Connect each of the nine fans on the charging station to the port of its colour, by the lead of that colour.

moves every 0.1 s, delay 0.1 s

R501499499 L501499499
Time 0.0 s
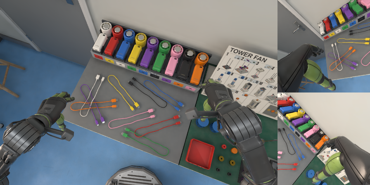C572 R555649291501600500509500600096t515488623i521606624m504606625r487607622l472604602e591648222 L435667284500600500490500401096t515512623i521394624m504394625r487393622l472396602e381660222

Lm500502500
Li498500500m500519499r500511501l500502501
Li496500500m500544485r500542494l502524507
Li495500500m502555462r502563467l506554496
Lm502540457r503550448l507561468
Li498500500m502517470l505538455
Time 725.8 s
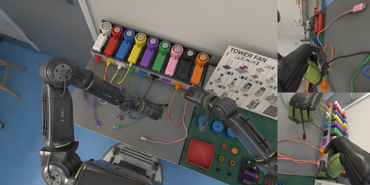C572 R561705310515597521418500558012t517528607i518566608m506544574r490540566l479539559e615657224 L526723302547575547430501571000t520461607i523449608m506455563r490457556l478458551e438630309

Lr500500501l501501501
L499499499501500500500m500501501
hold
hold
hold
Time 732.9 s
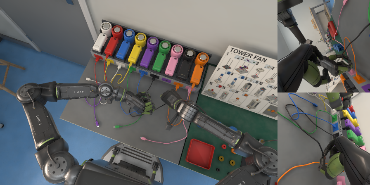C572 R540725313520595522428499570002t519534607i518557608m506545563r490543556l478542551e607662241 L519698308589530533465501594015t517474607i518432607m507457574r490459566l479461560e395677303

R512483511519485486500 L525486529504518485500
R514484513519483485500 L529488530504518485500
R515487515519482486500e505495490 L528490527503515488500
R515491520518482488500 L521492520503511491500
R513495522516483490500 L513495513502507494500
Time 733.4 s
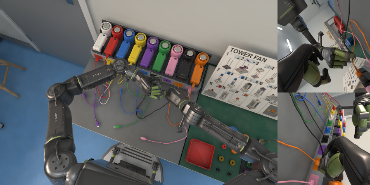C572 R548717324529574561410500543002t519534607i518557608m506545563r490543556l478542551e610659236 L533692322600506505494501600015t517474607i518432607m507457574r490459566l479461560e419689309

R510497519513486492500 L506497506501503497500
R507499513508491494500
R503498506504496497500
R500499501
hold
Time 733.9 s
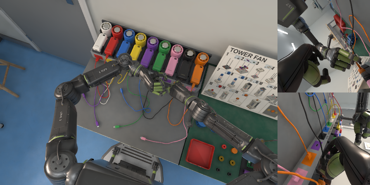C572 R551716331525562574404504529002t519534607i518557608m506545563r490543556l478542551e611659236 L535691324600503503497500600015t517474607i518432607m507457574r490459566l479461560e423689310

hold
hold
hold
hold
hold
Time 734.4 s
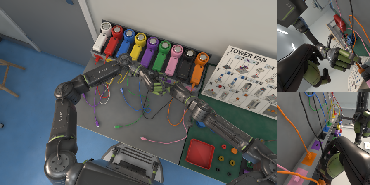C572 R551716331525562574404503529002t519534607i518557608m506545563r490543556l478542551e611660236 L535691324600503503497500600015t517474607i518432607m507457574r490459566l479461560e422689310

R500497503499500501500
R501495506498499502500
R501494508498499502500
R501495508499500502500
R501496506t500512493
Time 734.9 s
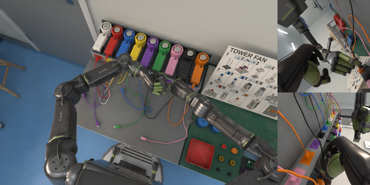C572 R552715334522565573404501528002t519534607i518557608m506545563r490543556l478542551e609655238 L535691324600503503497500600015t517474607i518432607m507457574r490459566l479461560e422689310

R501497503
R500498501
hold
hold
R500499500
R501499500
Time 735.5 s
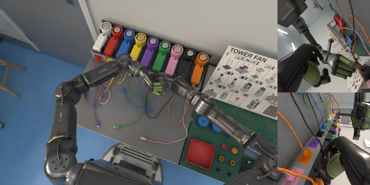C572 R552714336522565573404501528002t519534607i518557608m506545563r490543556l478542551e608654239 L535691324600503503497500600015t517474607i518432607m507457574r490459566l479461560e422689310

R501499500
R500499501
hold
hold
R500499500
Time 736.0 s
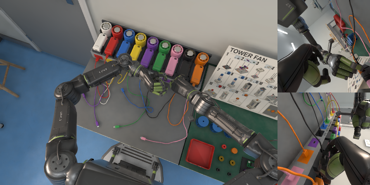C572 R552714336522565573404501528002t519534606i518557608m506545563r490543556l478542551e608653240 L535691324600503503497500600015t517474607i518432607m507457574r490459566l479461560e422689310

hold
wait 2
R500499500
R500499501
R500499501
R501498501t499511494
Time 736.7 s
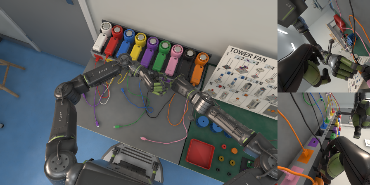C572 R553714337522565573404501528002t519534606i518557608m506545563r490543556l478542551e608653240 L535691324600503503497500600015t517474607i518432607m507457574r490459566l479461560e422689310

hold
hold
hold
R501499502499500499500
R502499502499500498500t501518490i504483488l500500501
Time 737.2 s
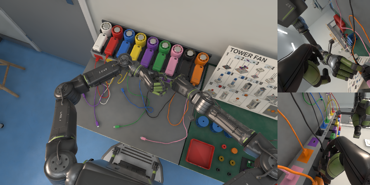C572 R553714337522565572404502528002t519534606i518557608m506545563r490543556l478542551e607652240 L535691323600503503497500600015t517474607i518432607m507457574r490459566l479461560e423689310

R502499503t501523486i505479484
R502500504500501499500t501523485i505478483
R503499504499500498500t501524484i505477483l501500500
R504499504499500497500
R503499505
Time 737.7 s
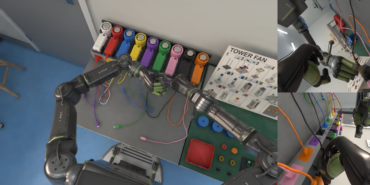C572 R554714338525565572404505528002t519534607i519557608m506545563r490543556l478542551e606649242 L535691323600503503497500600015t517474607i518432607m507457574r490459566l479461560e423689310

R502500505500501500500
hold
R503500503500500499500
hold
hold
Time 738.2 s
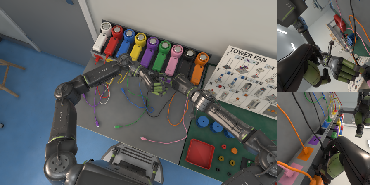C572 R554714338525565571404506528002t519534607i519557608m506545563r490543556l478542551e605648243 L535691323600503503497500600015t517474607i518432607m507457574r490459566l479461560e423689310

R501499501
R500499498
R498499496
R497499495 L499499498
R497499495
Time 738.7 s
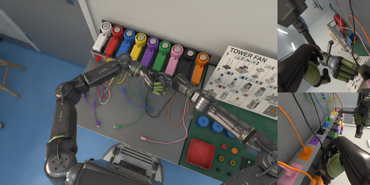C572 R554714338526565571404506529002t518534607i519557609m506545563r490543556l478542551e606650242 L535691324600503503497500600015t517474607i518432607m507457574r490459566l479461560e422689310

hold
hold
hold
hold
R499499498t501515492i503486491 L489499497498496506500t500499500
R499499499t500501499i500498499 L478500496497492512500
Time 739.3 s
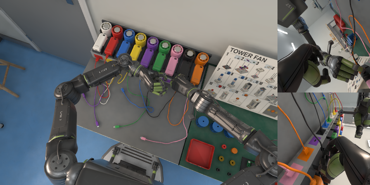C572 R554714338525565571404506529002t518534607i519557609m506545563r490543556l478542551e606649241 L534691323600504503496501600015t517474607i518432607m507457574r490459566l479461560e420688310

Rt500498500i500502500 L468499495496489518500t500497499i500503499m500500499r500500499l500500499
Rt500496500i500504500 L462500494494487522500t500497500i500503500m500499500r500501500l501500500
R500499500t500491499i500510499m500499502r500499502l500499501 L460500493493485523500t500498499i500502499l500500499
R500498498t499490501i499511499m500499506r500498503l500498503 L460501493492484523500t500498500i500502501r500500501l501500500
R497493492t499496499i499507499m500498507r500497504l501497504 L460502494491484523500i500502500r500499500
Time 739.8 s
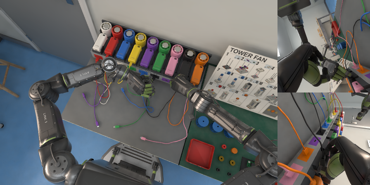C572 R553714337525565571404506528012t518527607i518564608m506544564r490542557l478541552e606649241 L515693321587542525471504596010t517471606i518435607m507456574r490460566l479461559e397671304

R495487485i499502500m500499507r500499506l501499505 L460504494490483522500i500501501
R494483479499501501500t500502499m500500505r500499505 L460506494489481519500t500499499i500502499
R494481475497502502500r500500504l500500503 L461508494487480516500t500501500i500500501
R498483473491506506500t500501500m500501502 L462509495485478512500t500500501i500501500
R504487474484510509500i500499500r500500502l500500502 L464511496485477510500t500500501i500500501
